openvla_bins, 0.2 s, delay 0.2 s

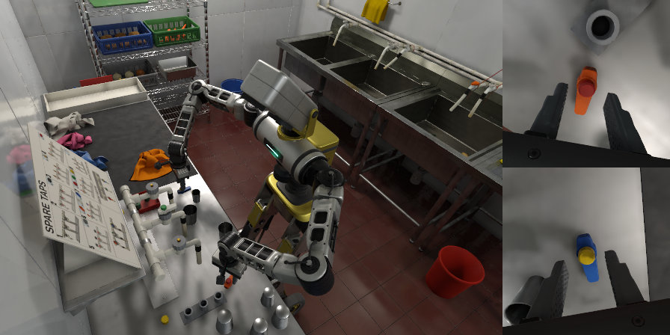R -319 75 1419, -7 73 68, -51 -61 61, 40. L -79 388 1108, -7 73 68, -87 -38 32, 40. Base. Camera 1095, 7 -73 -68

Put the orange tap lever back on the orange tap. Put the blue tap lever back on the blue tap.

127 136 136 127 128 130 93 128 136 137 128 128 128 92 128 128 128
